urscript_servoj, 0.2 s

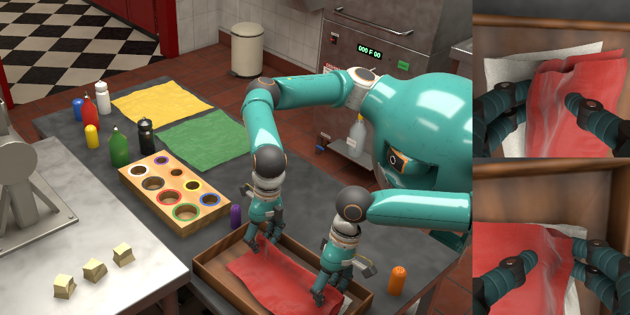R joints 123 47 -82 75 -81 87 52, 608 -91 45, 5 0 -100, -100 -4 -5, 24, tips 0 -21 146, 12 20 146, -12 20 147. L joints 127 54 -91 86 -85 76 61, 614 112 43, 20 0 -98, 98 3 20, 24, tips 0 21 146, 12 -20 146, -12 -20 147. Torso joints 362. Base. Camera 1233 515 902, -55 -61 -57, -75 66 0
servoj([2.1385, 0.8233, -1.4324, 1.3091, -1.4223, 1.5259, 0.9137]) # right
rq_move(206) # right
set_thumb([0.000, -0.021, 0.146]) # right
set_index([0.012, 0.020, 0.146]) # right
set_middle([-0.012, 0.020, 0.147]) # right
servoj([2.2173, 0.9426, -1.5893, 1.5062, -1.4761, 1.3338, 1.0712]) # left
rq_move(206) # left
set_thumb([0.000, 0.021, 0.146]) # left
set_index([0.012, -0.020, 0.146]) # left
set_middle([-0.012, -0.020, 0.147]) # left
set_torso([0.362])
set_base([0.000, 0.000, 0.0000])

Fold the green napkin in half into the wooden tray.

servoj([2.1361, 0.7839, -1.4227, 1.2103, -1.3574, 1.5961, 0.8550]) # right
set_index([0.012, 0.021, 0.146]) # right
set_middle([-0.012, 0.019, 0.147]) # right
servoj([2.2038, 0.8998, -1.5650, 1.3804, -1.3516, 1.4302, 0.9683]) # left
set_thumb([0.000, 0.022, 0.146]) # left
